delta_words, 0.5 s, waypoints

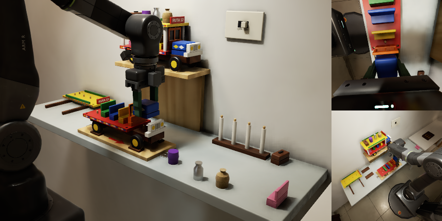R -55 302 915, 0 100 0, 66 0 75, 52. Base. Camera 1222, 0 32 95, 100 -1 0

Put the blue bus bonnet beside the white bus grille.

R left 1 down 15 close 10 B500500500
